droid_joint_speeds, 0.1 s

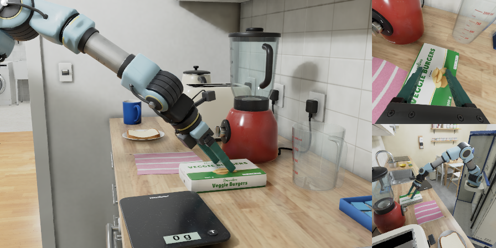R joints 33 38 -27 90 67 31 109, 661 -661 50, 56 -33 -76, -50 -86 0, 60. Torso joints 594. Camera -129 -1054 338, 83 52 -21, 54 -84 1

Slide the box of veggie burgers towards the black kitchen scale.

[0.01, -0.44, 0.13, 0.71, 0.20, -0.27, -0.43, 0.25, 0.000]
